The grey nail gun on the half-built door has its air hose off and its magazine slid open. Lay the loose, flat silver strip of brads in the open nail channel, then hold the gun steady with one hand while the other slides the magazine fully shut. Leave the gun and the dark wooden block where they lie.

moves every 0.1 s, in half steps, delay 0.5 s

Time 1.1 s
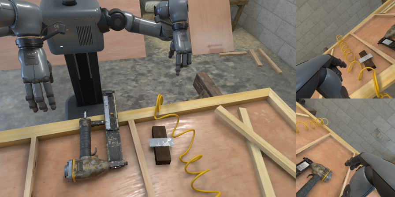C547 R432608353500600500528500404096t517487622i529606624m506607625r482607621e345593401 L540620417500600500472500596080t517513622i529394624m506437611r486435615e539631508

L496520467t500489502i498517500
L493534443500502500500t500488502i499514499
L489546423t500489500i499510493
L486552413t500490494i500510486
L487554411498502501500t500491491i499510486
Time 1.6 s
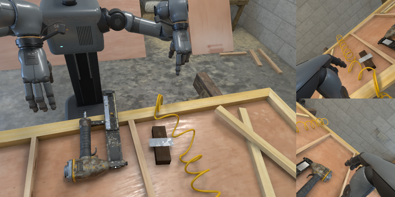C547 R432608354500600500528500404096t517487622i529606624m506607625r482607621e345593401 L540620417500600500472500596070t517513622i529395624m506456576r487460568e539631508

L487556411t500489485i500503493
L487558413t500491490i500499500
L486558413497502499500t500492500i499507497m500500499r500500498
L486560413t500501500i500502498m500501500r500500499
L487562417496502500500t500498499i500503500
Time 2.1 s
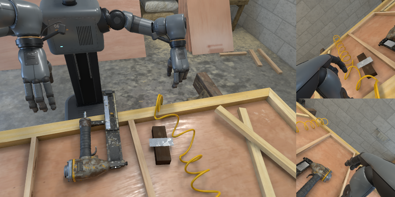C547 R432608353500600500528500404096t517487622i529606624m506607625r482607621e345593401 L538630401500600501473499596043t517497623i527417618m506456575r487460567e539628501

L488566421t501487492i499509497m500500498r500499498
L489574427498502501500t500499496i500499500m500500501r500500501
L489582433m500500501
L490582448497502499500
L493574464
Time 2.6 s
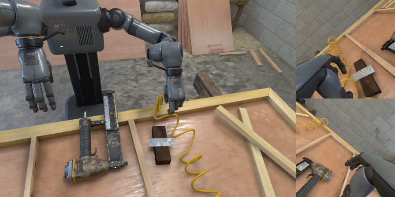C547 R432608353500600500528500404096t517487622i529606624m506607625r482607621e345593401 L535645377500600500475500597026t517484613i526426609m506456574r487460566e536633483

L497562482
L499548492
L499530498
L500510500
hold
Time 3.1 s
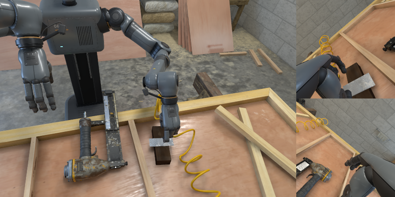C547 R432609353500600500528500404096t517487622i529606624m506607625r482607621e345593401 L532666358500600500477500597026t517483608i527424609m506457575r487460567e529641470

hold
L500500500
L501504502
L501510504
L501510504
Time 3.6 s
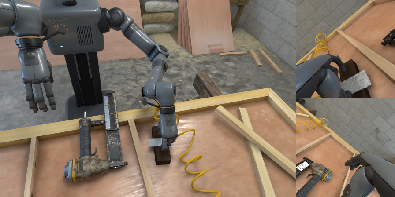C547 R432608353500600500528500404096t517487622i529606624m506607625r482607621e345593401 L532677356501600499477501597027t517484608i527424609m506457575r487460567e526645469

L501510502
L500510500
L500510500
L500510500
L500510500
L500508500
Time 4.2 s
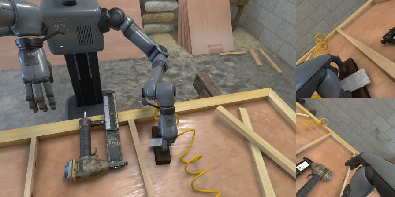C547 R432608353500600500528500404096t517487622i529606624m506607625r482607621e345593401 L532678356500600499477501597027t517484608i527424609m506457575r487460567e526645470

L500510500
L500500500
Li500499500
hold
hold
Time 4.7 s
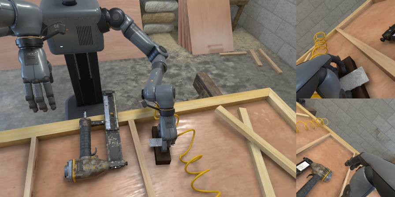C547 R432608353500600500528500404096t517487622i529606624m506607625r482607621e345593401 L532681356501600499477502597027t517484608i527424609m506457575r487460567e526646470

hold
hold
L500500500501500502500
L500502500503500501500
L500502500503500501500t500496500i500504500
Lt500495500i499505500
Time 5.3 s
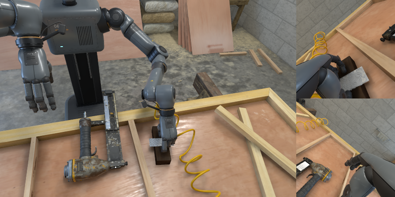C547 R432608353500600500528500404096t517487622i529606624m506607625r482607621e345593401 L532681356500600499477501597027t517484608i527423609m506457575r487460567e526646470

L500504500
Lt500497500i500505500
Li500505500
Lt500498500
Lt500501500i500501500
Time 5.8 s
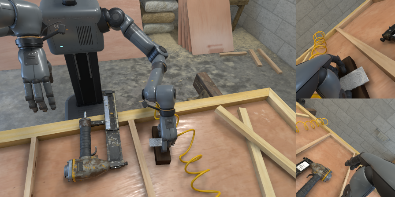C547 R432608353500600500528500404096t517487622i529606624m506607625r482607621e345593401 L532681356499600500477500597025t517482608i527425609m506457575r487460567e526646469

Lt501498499i500503499m500500497r500500498
Lr500500497
L501504502t501496499i500504499m500500497
Lm500500497r500500497
Lt500497499m500500497r500500497
Lm500500497r500500497
hold
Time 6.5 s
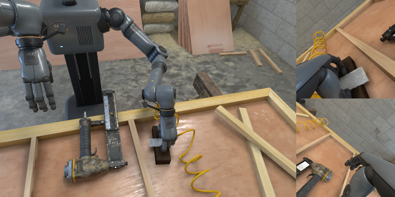C547 R432608354500600500528500404096t517487622i529606624m506607625r482607621e345593401 L532681356499600500477500597020t517480608i526430609m506457575r487460567e526646469

Lm500500497r500499497
R501504504t500504501i500496501m500496500r500496500 L500502500
R508510514498500501500t500509502i499491501m500490500r501490500 L500496500
R514518525496500500500t500510501i499489501m500488500r501488500 L500488500m500499498r500499499
R518526536496502500500t500512501i499488500m500488500r501489500 L500478500
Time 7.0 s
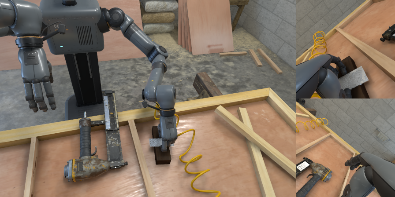C547 R432608354500600500528500404096t517487622i529606624m506607625r482607621e345593401 L532681356499600500477500597020t517479608i526429609m506456569r487460561e526646469

R521530543494502500500t500512500i499488500m500488500r501488500 L498472501
R524532546494500500500t500511500i499488500m500488500r501488500 L494468500500504500500
R524532546494500500500t500511500i499488500m500488500r501488500 L489468498501512502500
R524532546493500498500t500510500i500495500m500495500r500495500 L482470498501520502500
R524534546493500498500t500503500i500495500m500495500r500495500 L475472497501528502500
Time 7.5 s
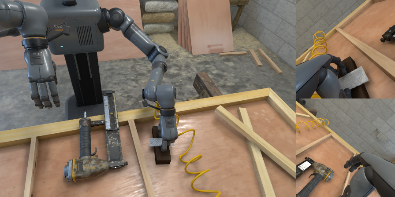C547 R434611357500600498527498404083t517497624i528595625m506596625r483596621e345594401 L532680356499600500477500597020t517479608i526429609m506456566r487459558e526646469

R523534549496502500500t500502500m500496500r500497500 L467476498500532504500
R523532547494502500500i500499500m500499500 L462478496500534504500
R524532546494500500500t500512498i499493499m500497499 L459482494500534504500
R524532544494500500500t500503500i500499500m500499500 L457486495500534504500
R524532544494500500500t500508499i500495499m500496499 L455490496500536504500
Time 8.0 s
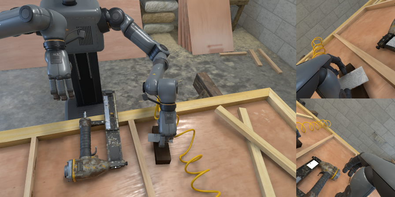C547 R441620370500600491527491404051t517513624i527580625m506581625r484581621e346596400 L529672356498600501488499599020t517479608i526429609m506455565r487458558e527643468

R523532547494502500500t500496500i500503500m500500501 L455492496501536504500
R523532547495502498500t500497500m500501500 L457494495501534504500
R524532544496500500500 L455496496500534504500
R524534546494500500500 L455496496500536504500
R523534547494502500500 L455498496500536504500
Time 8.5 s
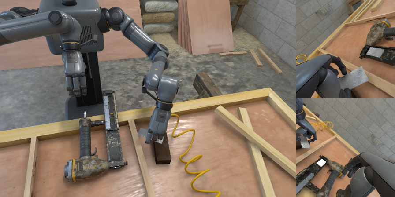C547 R447629381500599486526486404040t517520623i526574624m506578624r485578621e352597399 L519667355495600501517499599020t517479608i526429609m506455565r487458558e526640464

R525532548493500498500e546498502 L457500495500534504500
R524532546494500500500e548478507 L457502493500534504500
R523534547494500500500e553464514 L455502494501534502500
R523534547494500500500e555472515 L455506496501534502500
R523532547494502500500e559470520 L455508496500534504500
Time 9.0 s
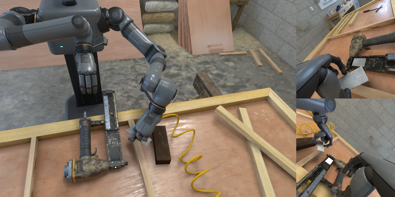C547 R454639394500598479524480405045t517516623i526577624m506578624r485578621e362598398 L505666353492600504552500585020t517479608i526429609m506455565r487458558e522639458

R523530543496502500500e559466524 L457510495500534504500
R522528539496500500500e552474523 L457512495500536504500
R515522533496500500500e544488519 L460514496501532504500
R509516524e531494514 L464518497501526502500
R508510514e519494510 L473522496501520502500
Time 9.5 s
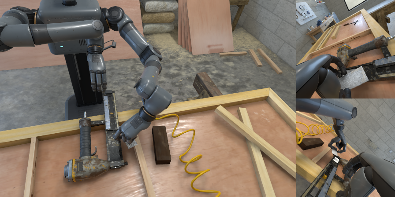C547 R461648407500596473524474407045t517516623i526577624m506578624r485578621e376593400 L493667352491599507577502564020t517479608i526429609m506455565r487458558e515637449

R505504507500500500500 L480526497500510500500
L487524499
L494514500
hold
hold
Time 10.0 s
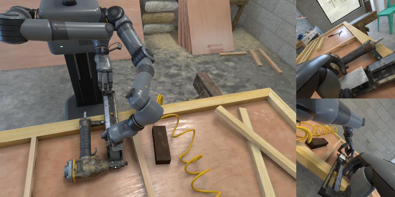C547 R465654415500595469523470407045t517516623i526577624m506578624r485578621e390587406 L483671351490599510591505540020t517479608i526429609m506455565r487458558e505633440

hold
L500502500
L502508499
L502512499
L502510499500498500500
L503510501
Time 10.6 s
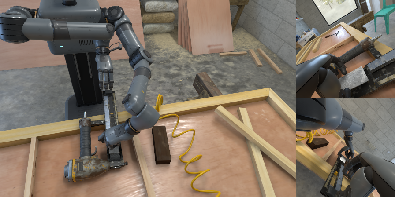C547 R466655416500595469523470407045t517516623i526577624m506578624r485578621e391587406 L480675351491599511593505536020t517479608i526429609m506455565r487458558e503634439

L501510502
L498510501
L498510501
L498510501
L498508501
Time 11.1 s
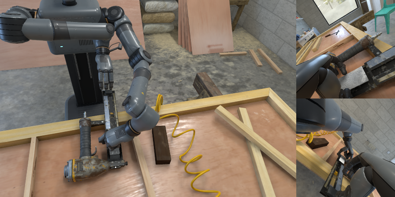C547 R466655416500595469523470407045t517516623i526577624m506578624r485578621e391587406 L480678350491599511593505537020t517479608i526429609m506455565r487458558e502635439

L499508503
L500500500
hold
hold
hold
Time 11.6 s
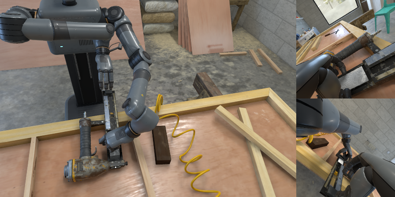C547 R466655416500595469523470407045t517516623i526577624m506578624r485578621e391587406 L480681351491599511593505537020t517479608i526429609m506455565r487458558e502636439

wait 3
Lt501499500i500502499
Lt500501500i500499500
hold
Lt500502500i500498500
Lt500503500i500497500
Lt500502500i500497500
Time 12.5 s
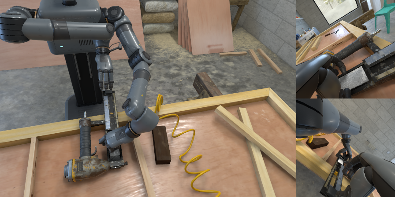C547 R466655416500595469523470407045t517516623i526577624m506578624r485578621e391587406 L480681351491599510593505537020t517479608i526429609m506455565r487458558e502636439

hold
hold
R500502500 L501498502t500503500i500496500m500501503r500501502
R500504500 L500494500t500501500i500497501m500501505r500501505
R499506503 L501492502498500501500t500505503i500494503m500500506r500501506
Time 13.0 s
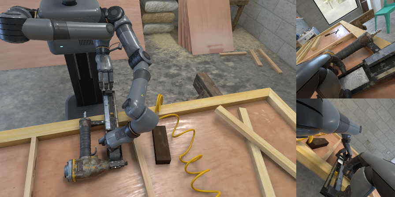C547 R466655416500595469523470407045t517516623i526577624m506578624r485578621e391587406 L480681351491599510593505537023t517481608i526428609m506455565r487458558e502636439

R499508503498500501500 L500492504494500500500t500502501i500498501m500500506r500501505
R499510503 L500492506491500499500t500506505i500495505r500500504
R501512502497500499500 L500492511491500499500t500504504m500500503
R499512503 L497494514489498500500t500506508i500494508
R498512501 L497496514489498500500t500503504i500497504m500500501
R498510501 L498498516489500500500t500504505i500496506
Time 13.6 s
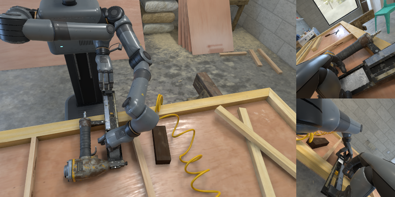C547 R466656416500595469523470407045t517516623i526577624m506578624r485578621e391587406 L480680351490599510593505537028t517484608i527422610m506456570r487459562e503636440

R500510500498500501500 L496500517489500500500t500503504i500498503
R501512502 L497502514489500500500t500504505i500496505
R499512503 L497504510489500500500t500503504
R498510501499500498500 L498510507
R497508499 L497514503
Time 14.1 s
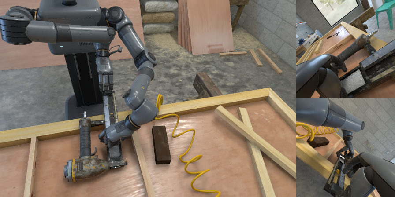C547 R465659416500595468523468408045t517516623i526577624m506578624r485578621e393588406 L480678354491600499593508537040t517492617i527415618m506456574r487459566e509642447

R498506501498500501500 L498516501
R500506500 L498516501
L499510503
hold
L500500500
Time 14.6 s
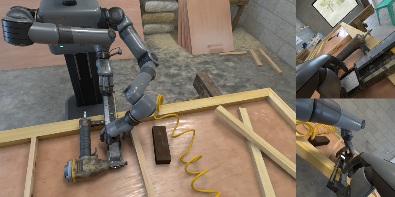C547 R465662417500594466523467408045t517516623i526577624m506578624r485578621e394590407 L479679356492599491593511536047t517497623i528410624m506456574r487459566e513647453

hold
Li500501500
Lt501496495i500506493
Lt501495493
Li500504493
Lt500496493i500500498
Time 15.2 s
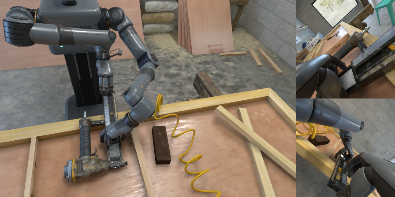C547 R465663416500594466523467409045t517516623i526577624m506578624r485578621e395590407 L479683357492599492593511536047t517497623i528410624m506456574r487459566e513648454

Lt500496493i500498502
Lt500495494
Lt500493502i499509498
Lt500482501i498524492m500500497r500500497
Lt502471497i497535486
Lt503468493i497534487m500500497r500500497
R501498497 Lt504467491m500500497r500500497
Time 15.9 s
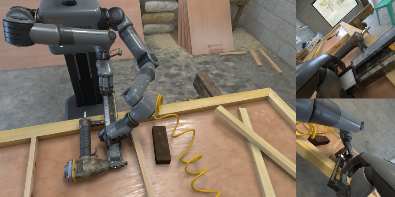C547 R465663416500594466523467409045t517516623i526577624m506578624r485578621e395590407 L479683357492599492593511536037t518490613i527415617m506456574r487459566e513648453

R503496490 Lm500500497r500500497
R506498476 Lt505468491m500500497
R508502460 Lm500500497r500500497
R511506444
R514508432 Lm500500497r500499497
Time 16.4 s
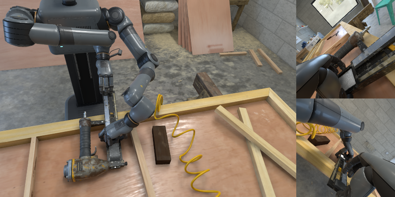C547 R465663416500594466523467409045t517516623i526577624m506578624r485578621e395590407 L479683357492599492593510536033t516487614i527419617m506456572r487459564e513648453

R514508426
R514508426
R514508432t500502500e483514489 Lm500499498r500499499
R512506444
R509504458
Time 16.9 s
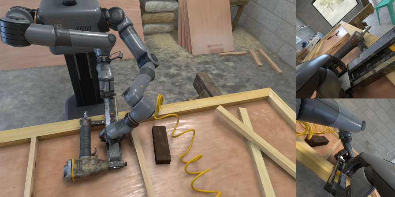C547 R467663408500594466523467409046t517515623i526577624m506578624r485578621e392590406 L479683356492599492592511537033t515487613i527418617m506456567r487459559e513648454

R506504472t500503500
R502502484
R500500494
Lt507468491
Rt500503500
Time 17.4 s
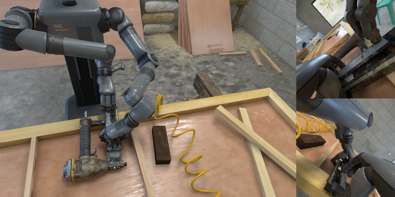C547 R471665389500594466523467408046t517515623i526577624m506578624r485578621e387593403 L479683356492599492593511536033t515487613i527418617m506455564r487458557e513648453

hold
hold
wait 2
L498496501
hold
Lt508468490
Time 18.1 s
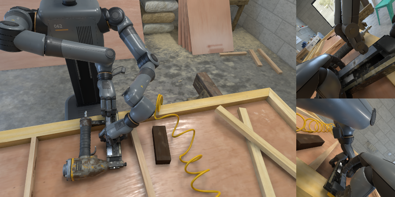C547 R472666385500594466523467409045t517516624i526577624m506578624r485578621e387593403 L479683357492599492593511536033t515486613i527418617m506455564r486458557e513648453

hold
R502500499
R505500496500504500500
R506502493500506500500
R505502492
R503502490
R500500489
R501500487t501502500
R501502487
R501502487498502501500
R501502487t502505500
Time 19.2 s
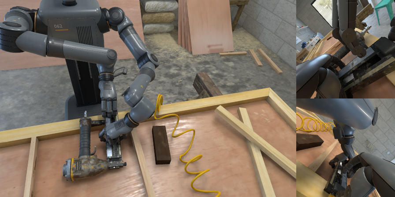C547 R473666384499594466520467408045t516516624i526577624m506578624r485578621e388594403 L479683357492599492593511536033t516486613i527418617m506455564r486458557e513648453

R501502487
R501502485t502507500
R501502485
R501502485t502509500
R502504482t502511500
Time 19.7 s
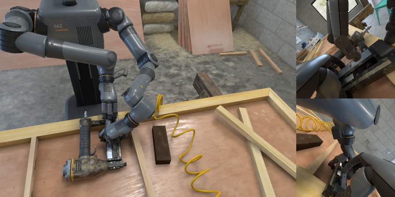C547 R474666381499594466520467408048t516513624i526577624m506578624r485578621e388595403 L479683356492599492593511536033t515486613i527418617m506455564r486458557e513648453

R501504480t502513499
R498500501500500500500t502516499 L500500500500500500500
R495502504t502519499
Rt502517499
Rt501515498
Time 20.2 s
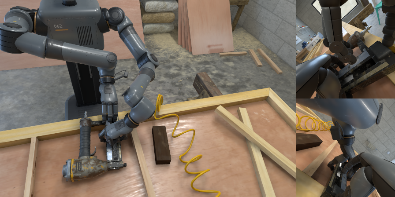C547 R474667379498594466520467408051t517510624i526577624m506578624r485578621e388595403 L479683356492599491593511536033t515486613i527418617m506455564r486458557e512648453

Rt501515498
Rt501515498
R498498494496500500500
R495498504t500515498
R493494516497502499500
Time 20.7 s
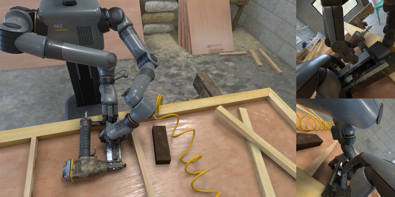C547 R474667379498595467521468407048t517513624i526577624m506578624r485578621e388595403 L479683356492599491593511536033t514486613i527418617m506455564r486458557e512648453

R492490529
R493486542t500508499 Lt509469489i497534488
R494492534t500494501
Rt499489501
Rt499488501
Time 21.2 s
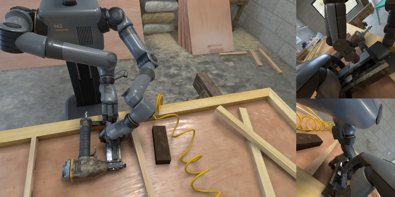C547 R474667380498594466521467408044t518517624i526577624m506578624r485578621e388595403 L479683355492599491593511536033t514486613i527418617m506455564r486458557e512648453

hold
R500498500i500501500 Lt506473493i497530491
R500486500t500492500i501507500m500506500r499506500 Lt503488498i499513498
R499472498t500487500i501512500m500512500r499511500 Lt500500501i500500501
R493458498t500483500i501516500m500516500r499516500 Lt500501502i500499502
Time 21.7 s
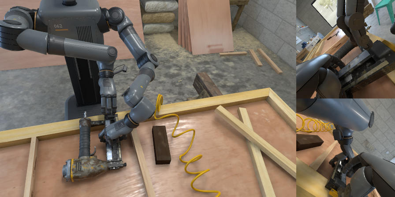C547 R472665387499594466520467408038t517523623i526577624m506578624r485578621e389593404 L479683356492599491593511536033t516486613i527418617m506455564r486458557e512648453

R485448499 L500498500i500499503
R476444499 L500484500t500501504i500499504
R468448502 L502464499t500502505i500498505
R463452504 L504438500t500501505i500499505
R459454505 L507420506t500501503i500500501m500500502r500501501
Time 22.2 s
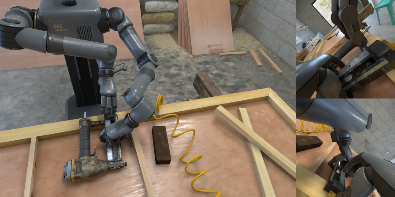C547 R472662387499594466520467408056t516511623i527583624m506583624r484583621e388591404 L479683356492599491593511536034t517487613i527416618m506455564r486458557e512648453

R459460505 L508414514t500504504i500499501m500501505r500501505
R465470503 L507416523t500506503m500500506r500502506
R473478502 L505428530t501510503i501494501m500500506r500502506
R480484504 L504442533t500505501i500498500m500500506r500501505
R488490502 L501458530t501508501i501494500m500501505r500500504
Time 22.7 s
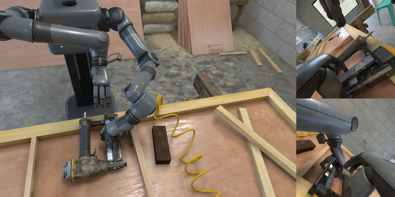C547 R465648387499594466520467408080t516498623i528595624m506595624r483595621e379583404 L480675356492599491593511536039t516490619i527412624m506455564r486458557e513646452

L499472526t500508500i501493500
L501486514
L500496504
hold
hold
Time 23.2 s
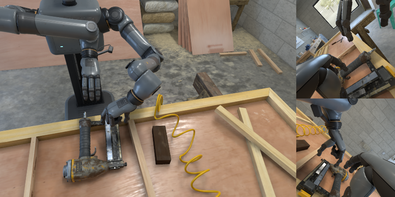C547 R456640388499594466520467408080t516498623i528595624m506595624r483595621e369578404 L481654362492599491592511536050t517499624i528408625m506456571r487460564e519640454

L500500500
R500500500
hold
hold
L502502499
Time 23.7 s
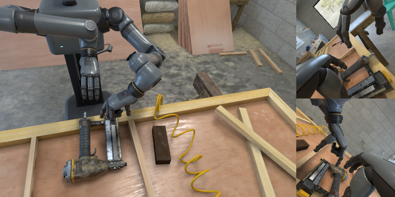C547 R456640388499594466520467408080t516498623i528595624m506595624r483595621e369578404 L481650366492599491592511536061t516507624i528401625m506457575r487460566e520640456

hold
L500500500
hold
hold
hold
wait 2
